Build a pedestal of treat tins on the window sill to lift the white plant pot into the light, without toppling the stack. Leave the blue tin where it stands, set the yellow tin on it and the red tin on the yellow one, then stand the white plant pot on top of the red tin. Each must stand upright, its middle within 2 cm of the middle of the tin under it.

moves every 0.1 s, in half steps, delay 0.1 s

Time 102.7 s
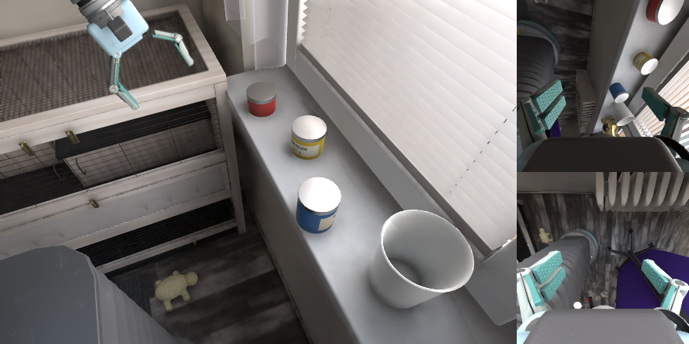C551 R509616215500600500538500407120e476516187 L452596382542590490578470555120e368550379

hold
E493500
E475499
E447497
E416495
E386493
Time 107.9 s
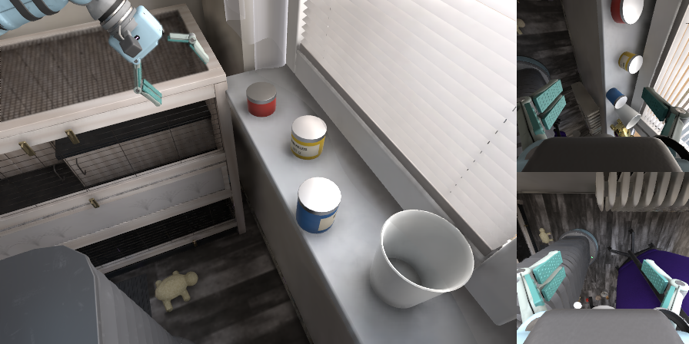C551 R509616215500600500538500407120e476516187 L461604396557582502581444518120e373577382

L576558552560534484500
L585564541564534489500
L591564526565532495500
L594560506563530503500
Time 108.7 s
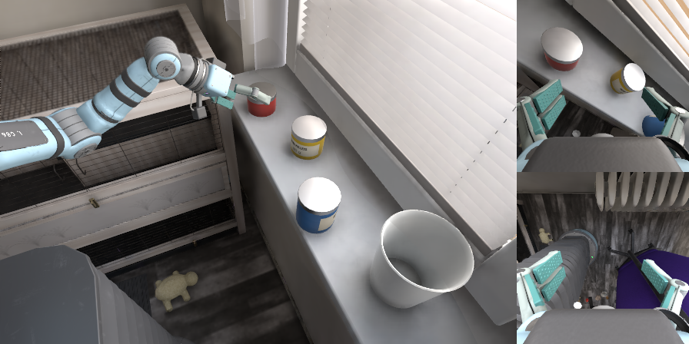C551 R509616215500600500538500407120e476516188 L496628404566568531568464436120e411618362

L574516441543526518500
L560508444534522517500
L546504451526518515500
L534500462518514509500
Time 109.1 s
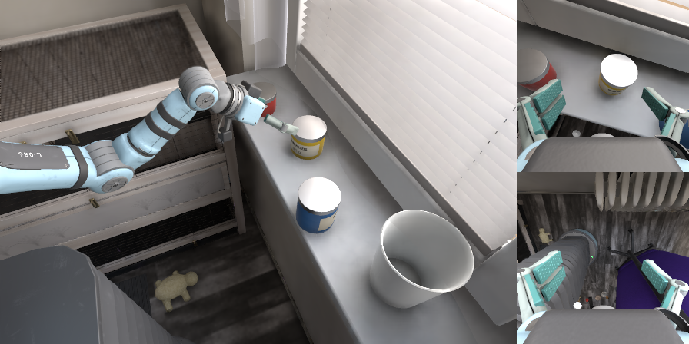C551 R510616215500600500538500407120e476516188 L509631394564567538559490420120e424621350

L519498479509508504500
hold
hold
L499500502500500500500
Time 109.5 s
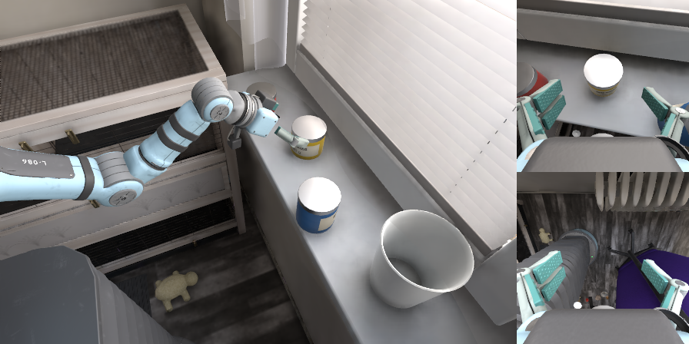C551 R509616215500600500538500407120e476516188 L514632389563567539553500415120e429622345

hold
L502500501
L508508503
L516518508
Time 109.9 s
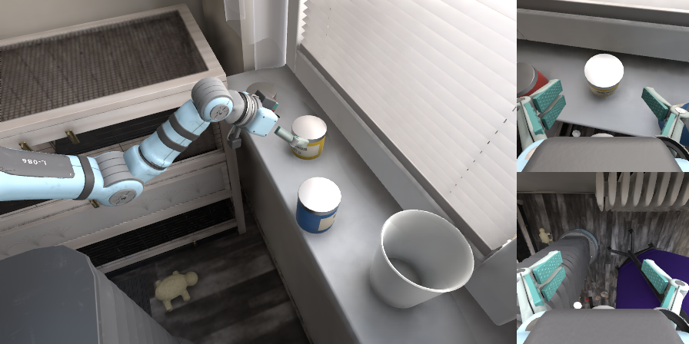C551 R509616215500600500538500407120e476516187 L514632389563567540553500415120e429621345

L528532516
L536540521
L538542522
L536538521501498498500
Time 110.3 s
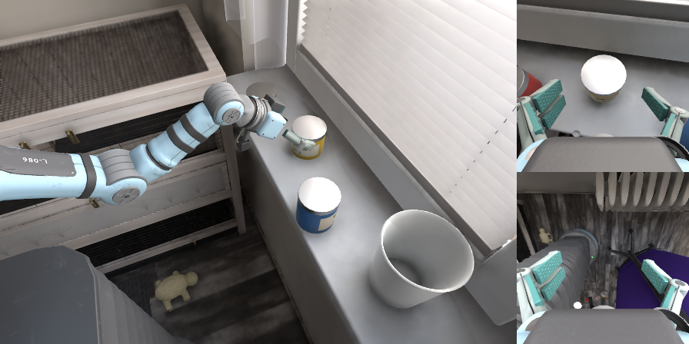C551 R509616215500600500538500407120e476516187 L520639392563567539553500415120e434618344

L530532520
L523526515
L517520511
L515516510
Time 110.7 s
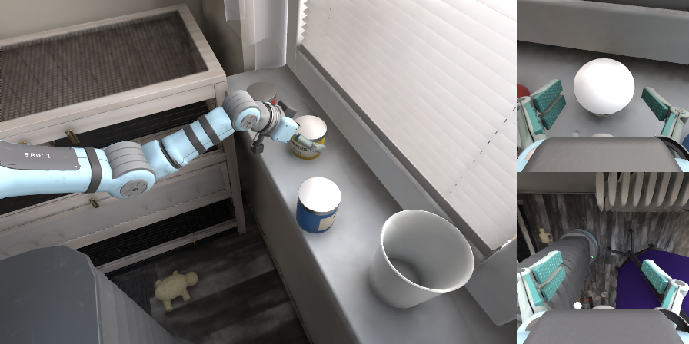C551 R509616215500600500538500407120e476516187 L526645396563567540554500416120e438614345

L512510508
L508506503
L504504501
hold
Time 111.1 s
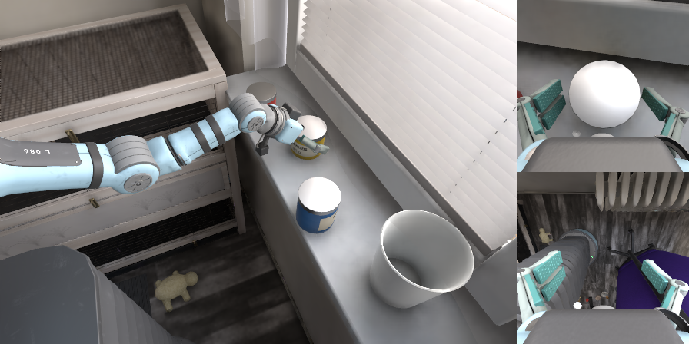C551 R509616215500600500538500407120e476516187 L528647398563567540554500416120e440612345

hold
hold
L499500502500500500460
L500500500500500500460
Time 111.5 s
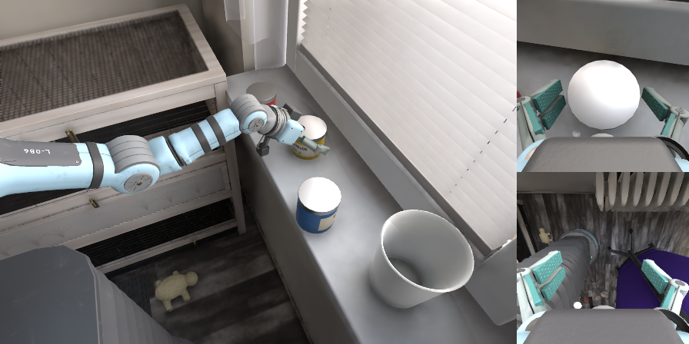C551 R509616215500600500538500407120e476516188 L528648398563567540554500416120e440611345

L500500500500500500460
L500498500500500500460
L500498500500500500474
hold
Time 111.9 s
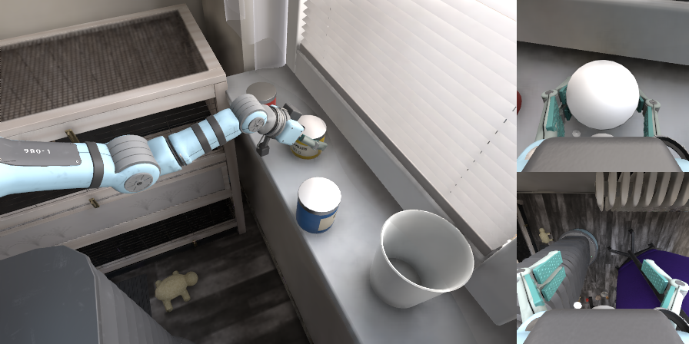C551 R509616215500600500538500407120e476516188 L528648398563567540554500416082e440611345

L498500499
hold
hold
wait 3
L500492500
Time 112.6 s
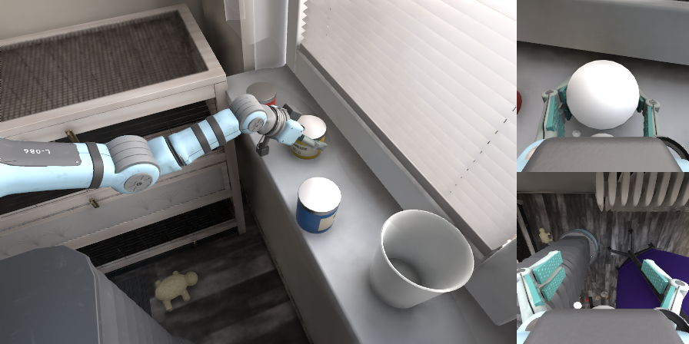C551 R509616215500600500538500407120e476516188 L528648398563567540554500416082e440612345

L500478500
L500456500
L500436500
L501422484500506500500
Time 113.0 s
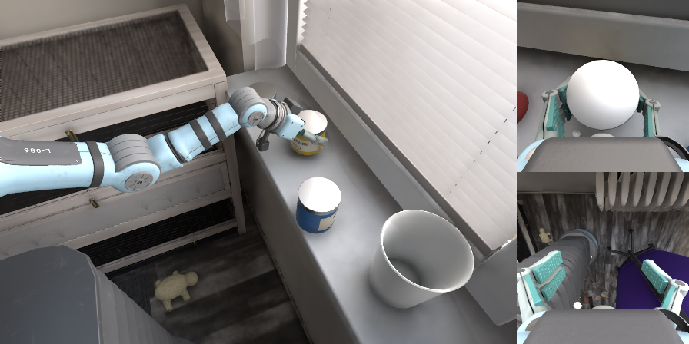C551 R509616215500600500538500407120e476516188 L528640398563567540554500416082e440611346

L501414458500514500500
L500422426500522500500
L502442406500526500500
L502458391500530500500
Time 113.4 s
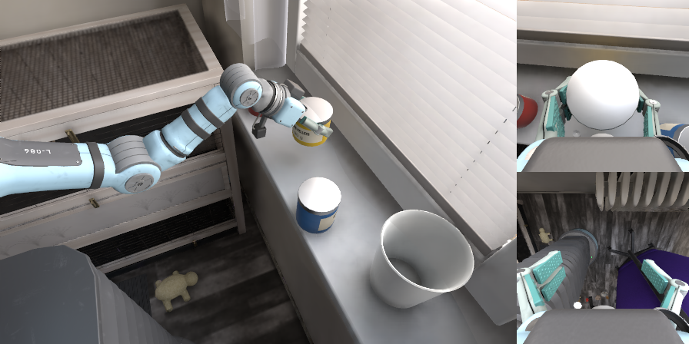C551 R509616215500600500538500407120e476516188 L528625385567566532543500410082e441612343

L503472385499534502500
L503478385499534502500
L504484388497530501500
L502488398498526499500
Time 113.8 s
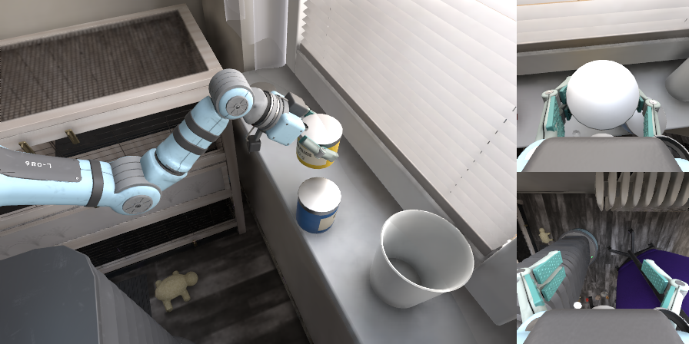C551 R509616215500600500538500407120e476516188 L529619361572567517523501403082e442616333

L501494415500520500500
L500500433499514502500
L502508453499510502500
L500510474
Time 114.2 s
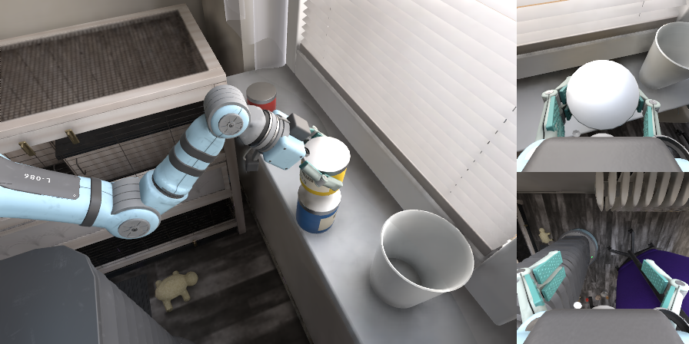C551 R509616215500600500538500407120e476516188 L529619348574567510513501401082e443618326

L499506490
hold
hold
hold
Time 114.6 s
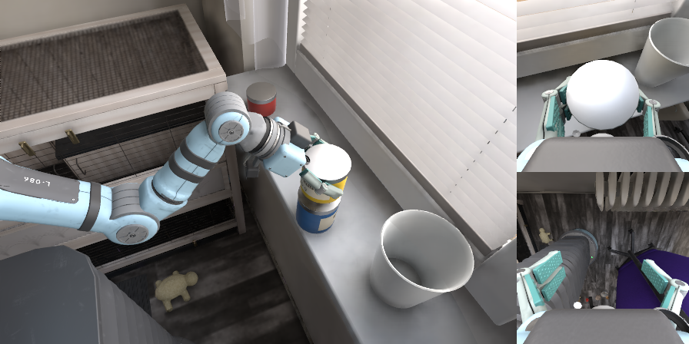C551 R509616215500600500538500407120e476516187 L529620346574567509511500401082e443619324

L498506496
L497512493
L497516493
L496518495
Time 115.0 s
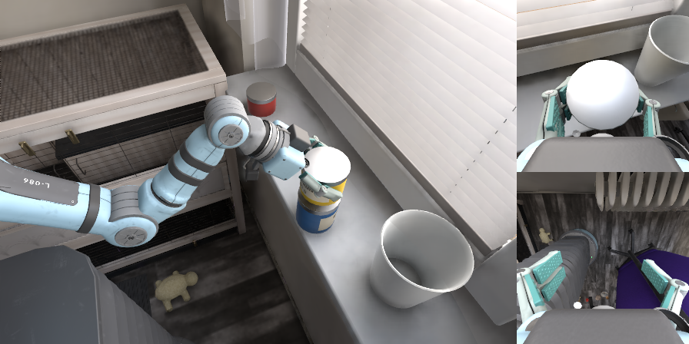C551 R509616215500600500538500407120e476516187 L529622345574567509511501401082e442620323

L497516498
L498512499
hold
hold
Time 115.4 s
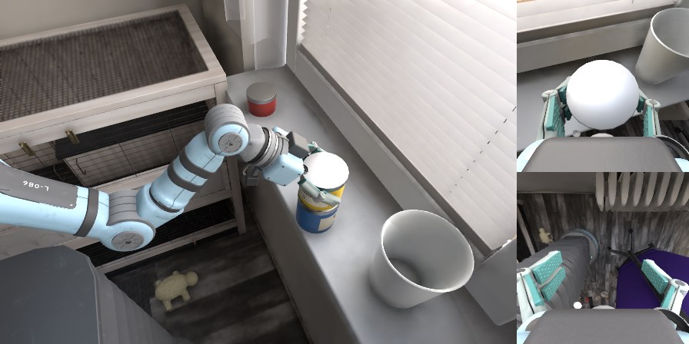C551 R509616215500600500538500407120e476516187 L529625345574567509511500401082e441621322

hold
L500502500500500500538
hold
hold
hold
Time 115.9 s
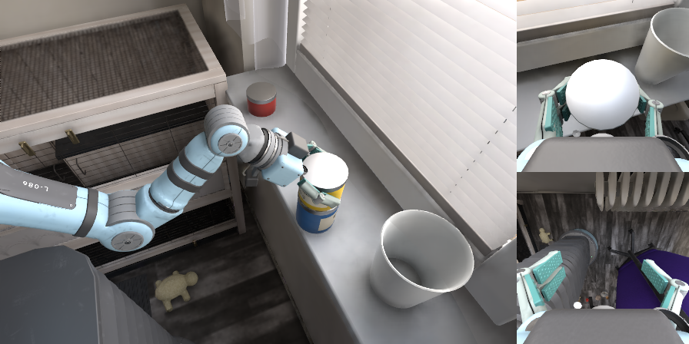C551 R509616215500600500538500407120e476516187 L529625345574567508511500401094e440622322

hold
hold
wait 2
L497500501
L487500498
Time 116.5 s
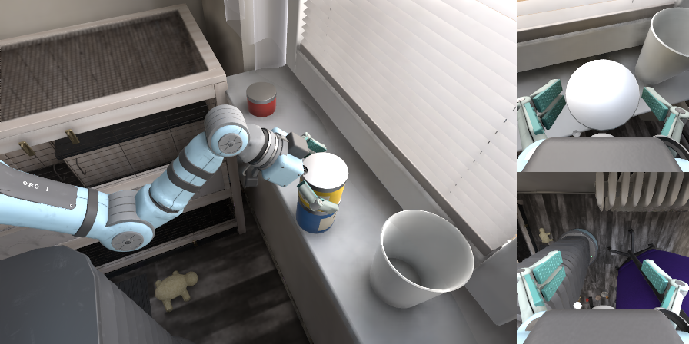C551 R509616215500600500538500407120e476516187 L529625345574567509511500401120e441621322

L472500499
L450500496
L430502497
L415504514501494498500
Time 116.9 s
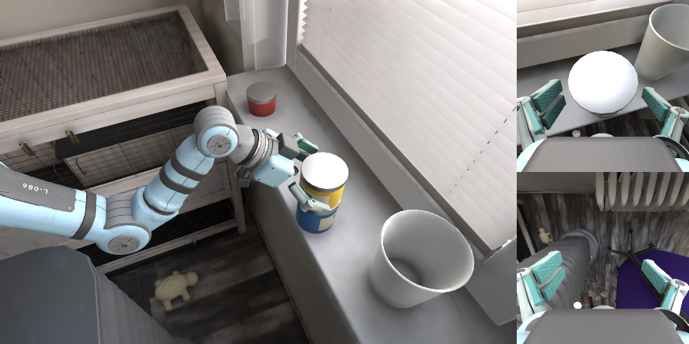C551 R510616215500600500538500407120e476516187 L521625344574566509512500401120e435626321

L409508536501486498500
L421512566502480497500
L437518590502476497500
L452520607503472495500
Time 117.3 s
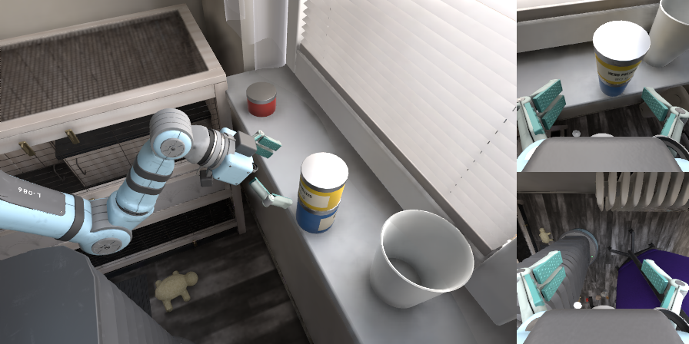C551 R509616214500600500538500407120e476516187 L506626350575565516520501402120e424632327

L464518610504468493500
L472518613505466492500
L475518612505466492500
L475516615505466492500
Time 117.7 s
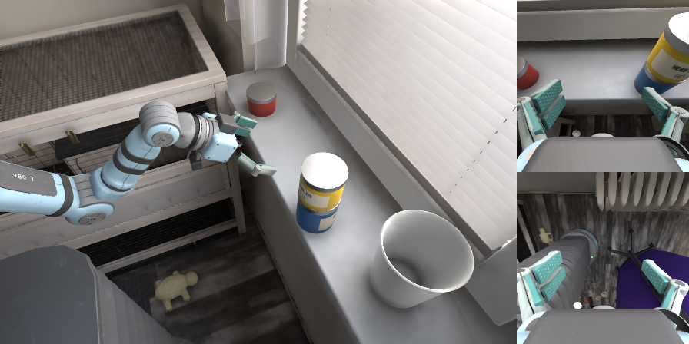C551 R509616215500600500538500407120e476516187 L498630373573561532540502408120e410632342

L475516615505464492500
L475516615505464492500
L476516613505466492500
L477516609505470492500
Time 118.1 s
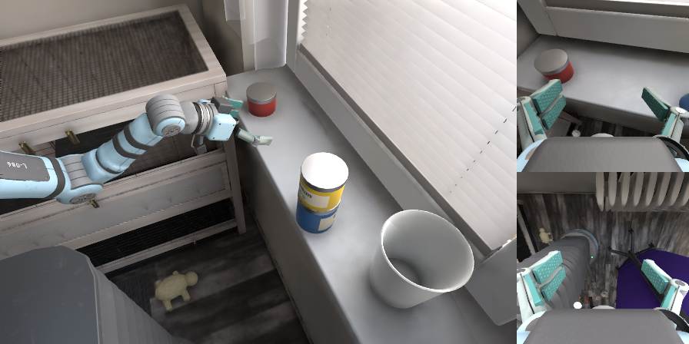C551 R509616215500600500538500407120e476516187 L492634399565555552562501422120e403627353

L477514602506474494500
L479512584505480496500
L483510570504486498500
L488508552504490498500
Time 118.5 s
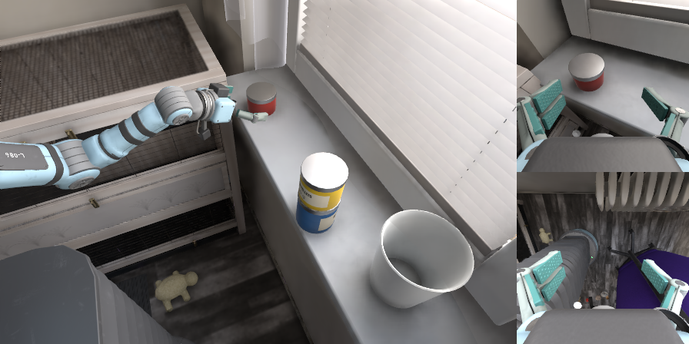C551 R509616215500600500538500407120e476516187 L488637417559552563573500432120e402624357

L491506535501492498500
L495502518
hold
hold
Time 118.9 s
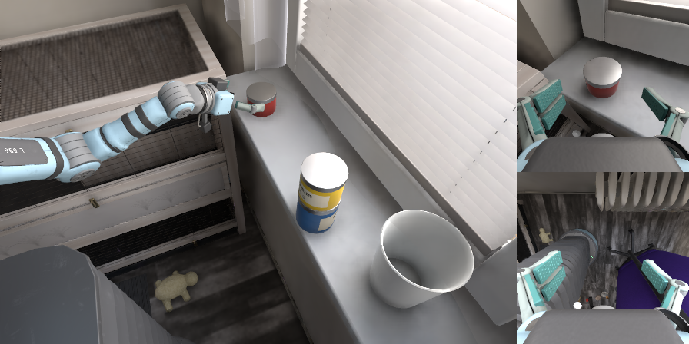C551 R509616215500600500538500407120e476516187 L486638425556550566576500435120e402622360

hold
hold
L506504506
L511510512
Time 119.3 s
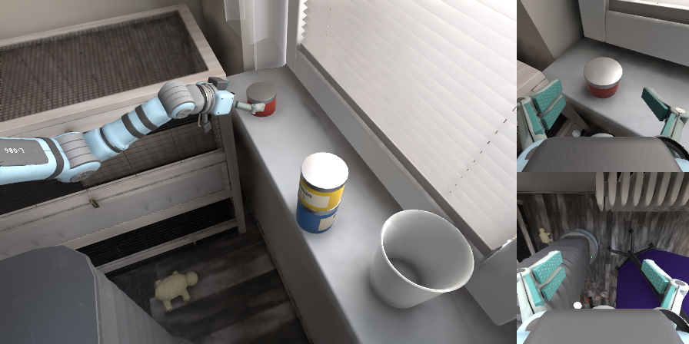C551 R509616215500600500538500407120e476516187 L486638425556550566576500436120e403622360

L519516522
L524522530502500501500
L529526536
L529526536
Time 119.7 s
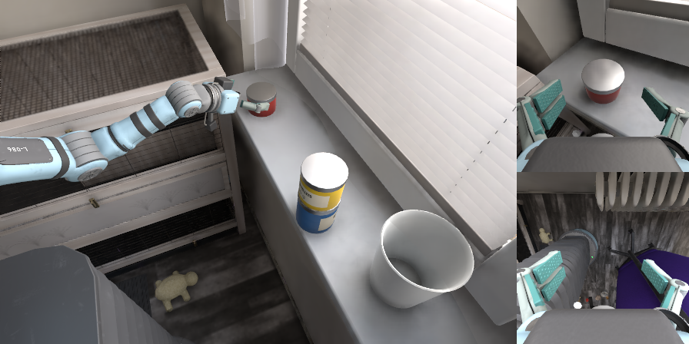C551 R509616215500600500538500407120e476516187 L491642430556550566576500435120e410620359

L525522531
L521520526
L517514521
L515512517
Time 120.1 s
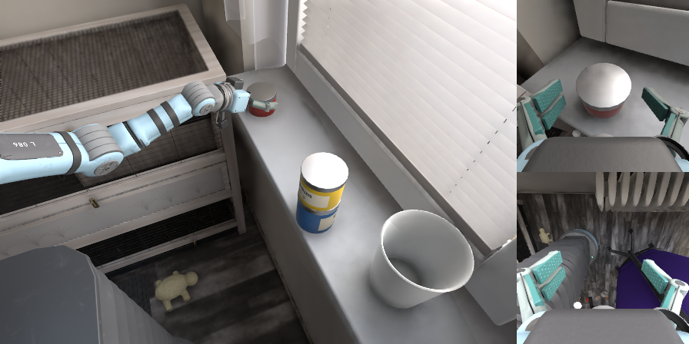C551 R509616215500600500538500407120e476516187 L496647436556550566576500435120e418616360

L511510512
L509508508
L507506507
L506504506
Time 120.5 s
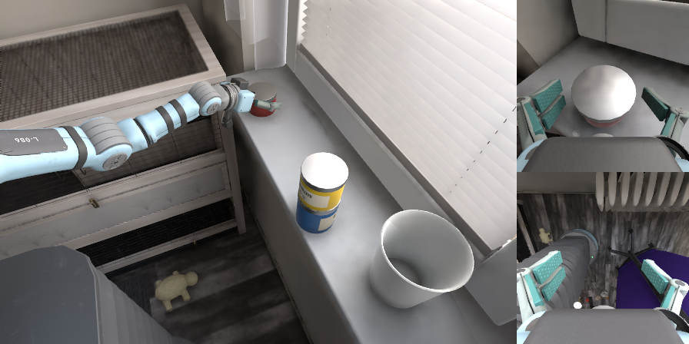C551 R509616215500600500538500407120e476516187 L498649439556550566576500435120e423613360

hold
hold
hold
L497500501500500500460
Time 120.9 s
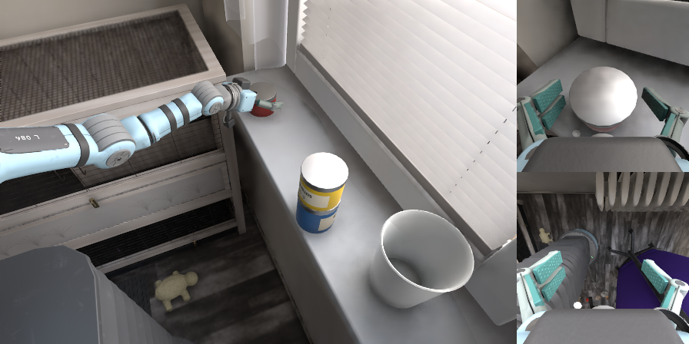C551 R509616215500600500538500407120e476516187 L499649440556550566576500435120e424612360

L497500501500500500460
L500500500500500500460
L500500500500500500460
hold
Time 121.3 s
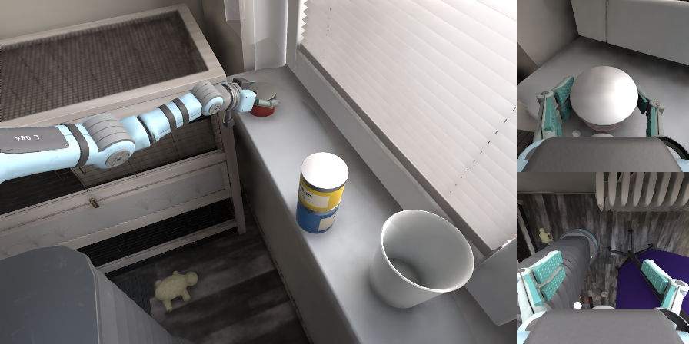C551 R509616215500600500538500407120e476516188 L499649440556550566576500435083e423612360

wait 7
L500492500
L500478500
L500456500
L500436500
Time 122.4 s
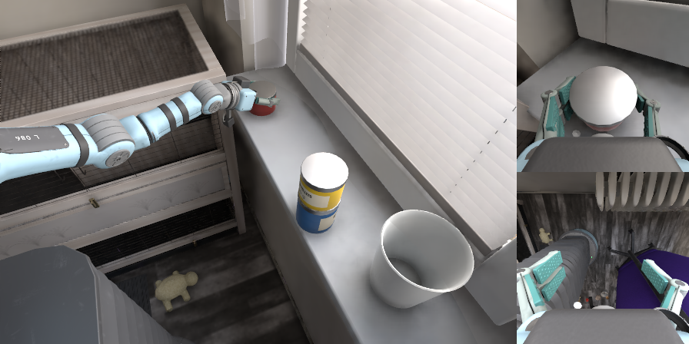C551 R509616215500600500538500407120e476516188 L499646440556550566576501435083e422612361

L505420482501504498500
L515412455501510498500
L524420427501516498500
L530432410500522500500
